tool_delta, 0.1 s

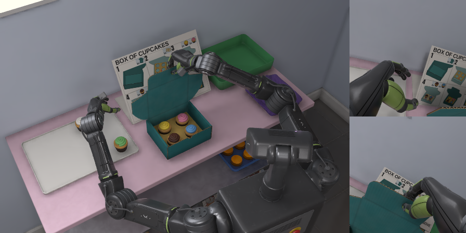R -20 1110 1262, -36 90 24, -48 -40 78, 0, tips 15 41 124, 24 54 126, 7 53 125, -10 40 61, -21 40 56. L -264 1215 1175, 55 58 59, 74 -3 -67, 56, tips 15 -11 124, 24 -83 125, 7 -82 125, -10 -40 67, -21 -39 60. Base. Camera 1422, -1 74 68, 100 1 0

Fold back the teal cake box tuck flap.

R500487500476501496500t501516494i498489496m499490495r500500498l500501499 L500500500500500500501t500501500i500500501m500500500r500500500l500500500 B500500500
